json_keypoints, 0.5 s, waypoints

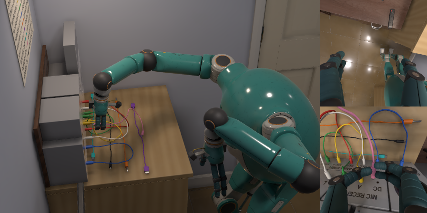R 634 -218 153, 12 -15 -98, 12 98 -13, 3, tips 0 -11 130, 12 9 131, -12 9 131. L 366 312 261, 0 0 -100, 0 -100 0, 126, tips 0 75 145, 12 -74 147, -12 -74 147. Base. Camera 847 1272 1305, -25 -77 -58, -95 31 -1
{"right": {"points": [620.4, -200.0, 271.0, 633.0, -229.1, 154.7, 635.8, -206.3, 151.6], "thumb": [0.0, -11.4, 129.7], "index": [11.5, 8.5, 131.3], "middle": [-11.5, 9.2, 131.4]}, "left": {"points": [365.9, 311.6, 381.2, 366.3, 238.5, 261.2, 365.9, 384.6, 261.1], "thumb": [0.0, 75.1, 145.4], "index": [11.5, -74.0, 146.6], "middle": [-11.5, -74.0, 146.6]}, "base": [0.0, 0.0, 0.000]}

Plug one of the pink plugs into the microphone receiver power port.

{"right": {"points": [642.6, -194.5, 245.7, 656.3, -221.7, 129.2, 658.8, -202.0, 126.7], "thumb": [0.0, 7.7, 115.7], "index": [11.5, -8.0, 120.4], "middle": [-11.5, -8.8, 120.4]}, "left": {"points": [365.6, 311.3, 381.4, 366.0, 238.1, 261.5, 365.6, 384.2, 261.3]}, "base": [0.1, 0.0, 0.000]}
